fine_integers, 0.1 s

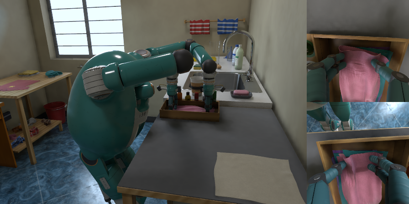R 237 186 29, 0 4 -100, -5 100 4, 52, tips 0 -36 145, 12 34 146, -12 31 147. L 423 215 31, 1 3 -100, 5 -100 -3, 61, tips 0 40 146, 12 -39 147, -12 -35 147. Base. Camera 516 -1001 524, -29 89 -35, 95 30 -4
23676,18647,2931,806,-31372,-606,5196,0,-3645,14529,1151,3436,14633,-1151,3088,14680,42320,21465,3064,-31095,-763,-154,6066,0,4038,14550,1151,-3948,14672,-1152,-3529,14659,0,0,0

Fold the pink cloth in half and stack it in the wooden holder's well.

23680,18531,2885,812,-31361,-594,2547,0,-1880,14126,1152,1977,14385,-1151,1559,14324,42252,21317,3024,-31065,-741,-124,3896,0,2470,14302,1151,-2686,14473,-1152,-2215,14460,-2,-7,-3
